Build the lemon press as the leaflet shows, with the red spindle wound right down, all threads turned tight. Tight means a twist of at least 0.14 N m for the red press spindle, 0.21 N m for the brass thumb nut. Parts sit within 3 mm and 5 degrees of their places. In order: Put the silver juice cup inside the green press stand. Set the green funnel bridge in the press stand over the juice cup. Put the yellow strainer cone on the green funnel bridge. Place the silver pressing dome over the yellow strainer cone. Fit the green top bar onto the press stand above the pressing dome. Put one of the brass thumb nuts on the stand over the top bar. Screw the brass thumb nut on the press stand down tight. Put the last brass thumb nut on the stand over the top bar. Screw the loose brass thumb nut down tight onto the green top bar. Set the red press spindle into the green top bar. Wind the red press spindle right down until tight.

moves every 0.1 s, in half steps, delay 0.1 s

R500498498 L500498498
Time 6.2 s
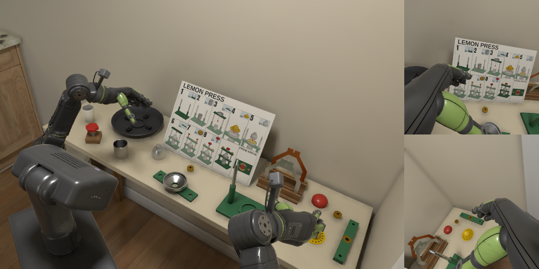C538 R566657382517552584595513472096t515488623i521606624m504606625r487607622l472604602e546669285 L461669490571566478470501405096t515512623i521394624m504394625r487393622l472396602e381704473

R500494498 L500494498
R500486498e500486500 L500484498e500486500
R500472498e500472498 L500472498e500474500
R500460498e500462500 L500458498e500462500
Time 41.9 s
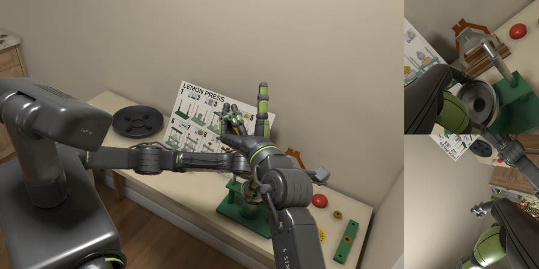C538 R531590396497439579452570552096t515488623i524605624m506606625r490540566l479539560e544635279 L560711445504600501446503416086t515504624i523402626m506404626r490457556l478458551e471680443

R560432483529496612500e500512498
R578450485531500610500
R590470487529504608500
R598496488524506606500e505516511 Lt500474501i500506501m500512499
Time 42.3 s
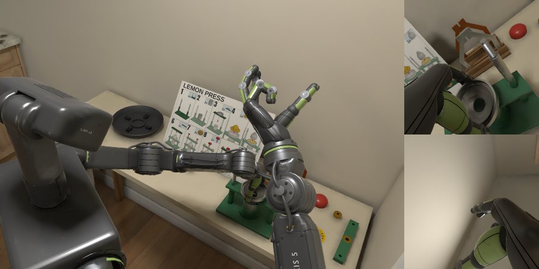C538 R548578392548442566420500559096t515488623i524605624m506606625r490540566l479539560e544637278 L560711445504600501446503416086t515504624i523402626m506404626r490457556l478458551e471680443

R600522488520510603500
R598546490516514601500
R590566489512514598500
R578584487509516596500e503516506
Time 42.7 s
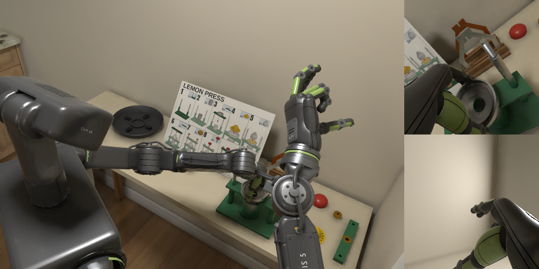C538 R571586389582486555449439561096t515488623i524605624m506606625r490540566l479539560e545640279 L560711445504600501446503416086t515504624i524402626m506404626r490457556l478458551e471680443

R564598485505518591500
R548606486500520587500
R532608484496520580500
R516608482495520574500
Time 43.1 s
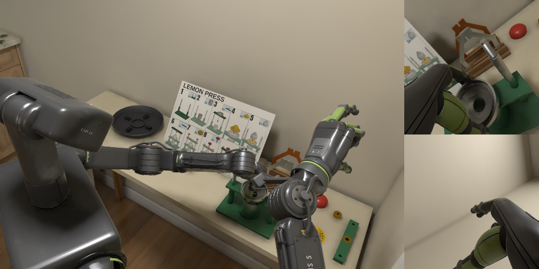C538 R585610385580541544506421561096t515488623i524605624m506606625r490540566l479539560e545642280 L560711445504600501446503416086t515504624i524402626m506404626r490457556l478458551e471680443

R502602480492518568500
R492594479491518561500
R486584478488518553500
R481574478488514547500
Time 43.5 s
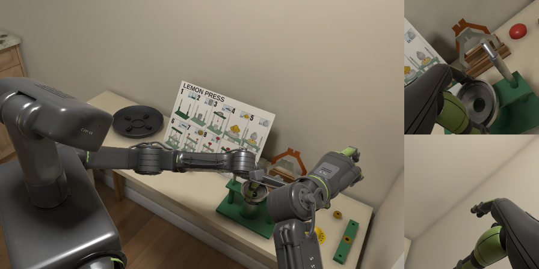C538 R584634380556577531550438561096t515488623i524605624m506606625r490540566l479539560e545644280 L560711445504600501446503416086t515504624i524402626m506404626r490457556l478458551e471680443

R476564479489512541500e502512504
R476550479488512533500e503512506
R480540483489510527500
R481530488492506519500
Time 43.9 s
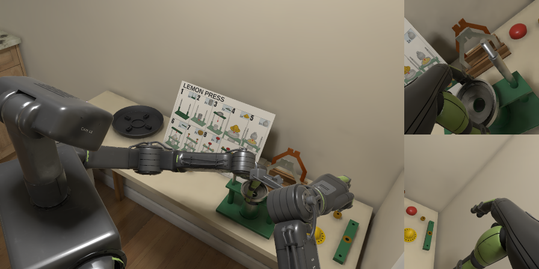C538 R579648374535592520570461560096t515488623i524605624m506606625r490540566l479539560e545645281 L560711445504600501446503416086t515504624i524402627m506404626r490457556l478458551e471680443

R487518492494504513500
R491508495
hold
R496498500500500500500
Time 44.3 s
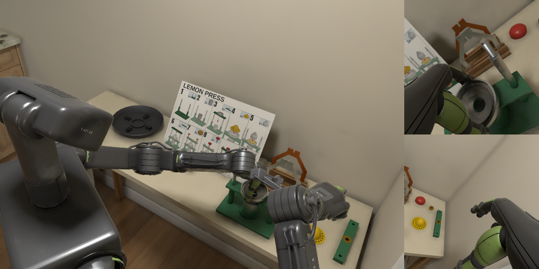C538 R577652373527595516575469559096t515488623i524605624m506606625r490540566l479539560e546646281 L560711445504600501446503416086t515504624i524402627m506404626r490457556l478458551e471680443

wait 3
Lt502474501i498505501
R496494502
R494494501
R494494501
hold
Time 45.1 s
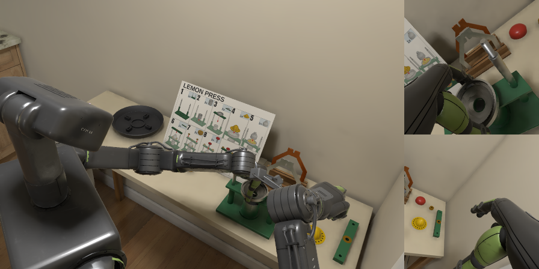C538 R577652373527595516575469559096t515488623i524605624m506606625r490540566l479539560e546646281 L560711445504600501446503416086t515504624i523401626m506404626r490457556l478458551e471680443

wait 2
L498500502t500486502i500503501m500507500
Lt500499500i500500501m500501500
Lt500502500i500498499m500498500
Lt500503500m500496500
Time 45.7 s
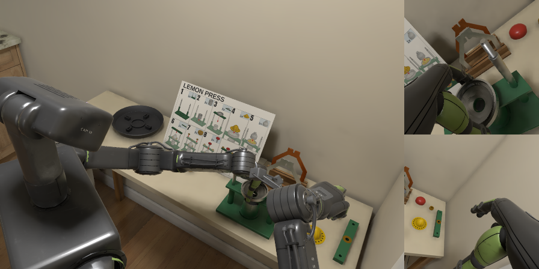C538 R577651373527595516575469559096t515488623i524605624m506606625r490540566l479539560e546646281 L560711445504600501446503416088t515505624i523401627m506404626r490457556l478458551e471680443

Lt500506499i500497499m500491500r500501502l500501502
Lt500506499i500494499r500501504
Li500492498l501502505
Lt500501500r500501506l500501503
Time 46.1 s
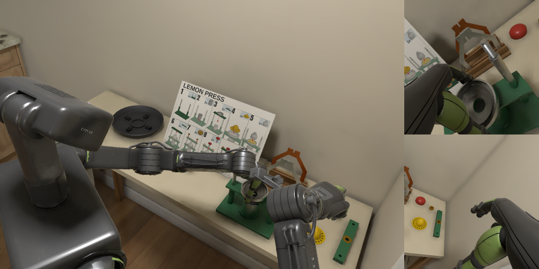C538 R577651373527595516575469559096t515488623i524605624m506606625r490540566l479539560e546646281 L560711445504600501446503416096t515512623i523399626m506396626r490458558l478459553e471680443

Li500498499
Lt500499500r500500503l500500502
Lr500500502
Lr500500502
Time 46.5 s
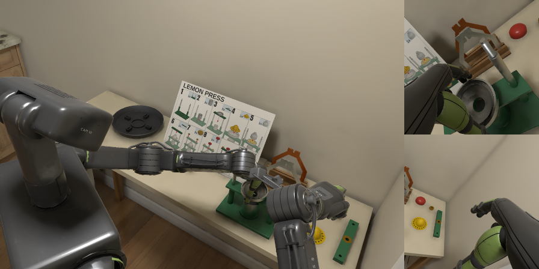C538 R577651373527595516575469559096t515488623i524605624m506606625r490540566l479539560e546646281 L560711445504600501446503416096t515513623i523395624m506394626r490459563l478460556e471680443

L496488500l501500502
L496468500
L496452500500502496500e505480513
L494448499506506487500r500501501l500500501
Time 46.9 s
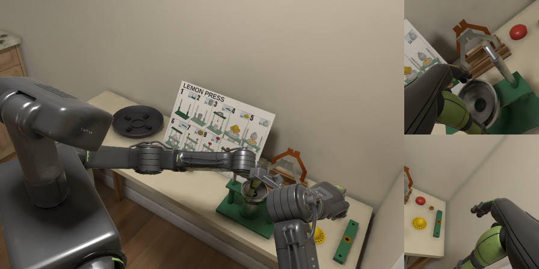C538 R577651373527595516575469559096t515488623i524605624m506606625r490540566l479539560e546646281 L560709445504600501446503416096t515512623i523395624m506394626r490459565l479461559e472679444

L488446501508510481500
L482440502511514477500
L471430507513518477500
L458422511512524485500
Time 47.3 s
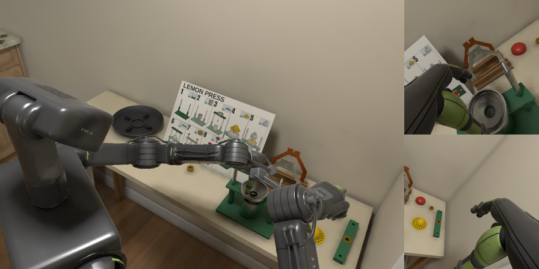C538 R577651373527595516575469559096t515488623i524605624m506606625r490540566l479539560e546646281 L559697445517598506442515420096t515512623i523395624m506394626r490460566l478461559e468678450

L444422513511526491500e455482555
L429428518512526497500
L419440521512526501500
L413450524510526501500
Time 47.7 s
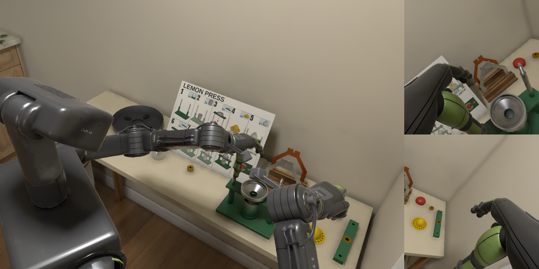C538 R577651373527595516575469559096t515488623i524605624m506606625r490540566l479539560e546646281 L548681448526596511430527434096t515512623i523395624m506394626r490460566l478461559e458676461

L412458526508524501500
L415462524508522503500
L425468519508520503500
L444476515504514500500
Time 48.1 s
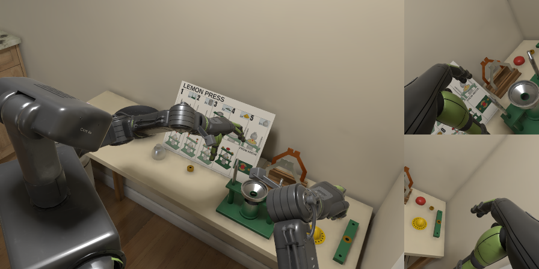C538 R577651373527595516575469559096t515488623i524605624m506606625r490540566l479539560e546646281 L530672453528595513419530449096t515512623i523395624m506394626r490460566l478461559e442674471

L467484510502508498500
L485492504
L496498500500502500500
hold
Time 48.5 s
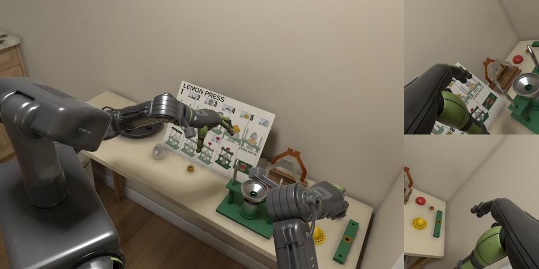C538 R577651373527595516575469559096t515488623i524605624m506606625r490540566l479539560e546646281 L522669456529595514416532456096t515512623i523395624m506394626r490460566l478461559e434672475

hold
hold
hold
B502501501
B509504505
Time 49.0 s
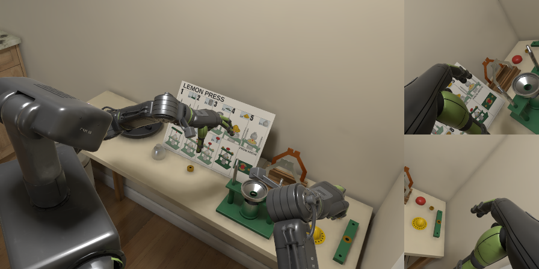C538 R577651373527595516575469559096t515488623i524605624m506606625r490540566l479539560e546646281 L522669456529595513416532457096t515512623i523395624m506394626r490460566l478461559e434672475

B520509511
B531515518
L503504512 B540520523
B546524527
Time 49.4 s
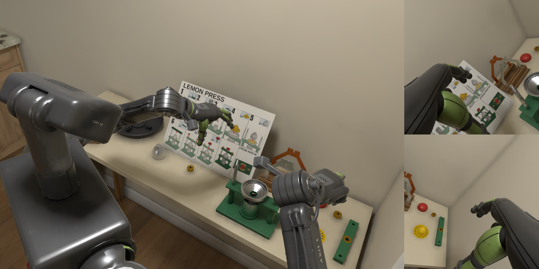C538 R581651386527595518572468562096t515488623i524605624m506606625r490540566l479539560e552646292 L523668467529595515418532454096t515512623i523395624m506394626r490460566l478461559e435672482

B549525528
B549525528
B546523526
B540520523
